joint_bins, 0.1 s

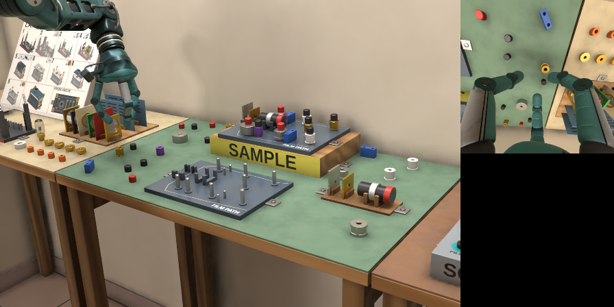R joints -10 40 41 -32 -105 -55, 540 24 101, 0 0 -100, 46 89 0, 46, tips 0 -35 153, 26 15 153, -26 15 153. Torso joints 811. Base. Camera -397 -944 480, 77 54 -35, 56 -83 -6

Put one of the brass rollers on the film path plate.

126 125 131 124 135 116 45 128 137 126 120 123 124 136 123 124 128 128 128 128
